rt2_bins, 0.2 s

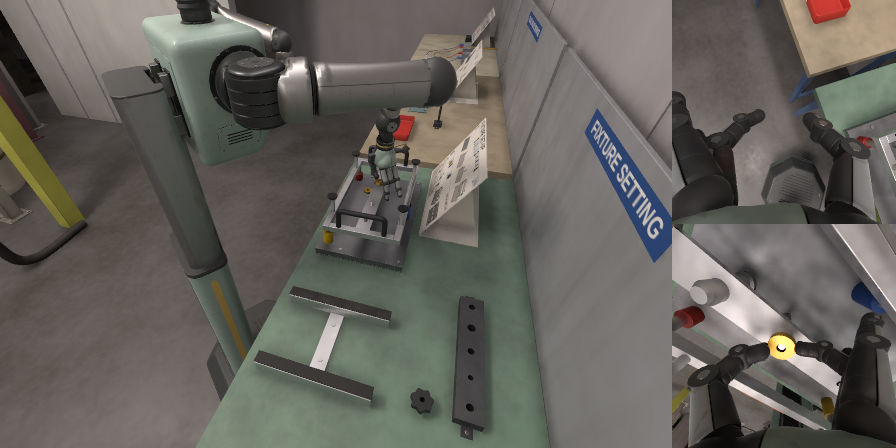R 518 -94 115, 2 7 -100, -12 -99 -7, 26, tips 0 -24 129, 23 89 140, 0 19 130, -23 78 145. L 528 337 243, 57 14 -81, 26 -96 2, 44, tips 0 31 145, 23 -102 129, 0 -30 147, -23 -100 132. Base. Camera -150 -821 772, 41 63 -66, 83 -56 -2

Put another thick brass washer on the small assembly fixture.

0 128 128 125 128 128 128 233 128 128 128 128 128 128 128 128 128 128 128 128 128 128 128 128 128 128 167 128 128 128 128 128 128 128 128 128 128 128 128 128 128 128
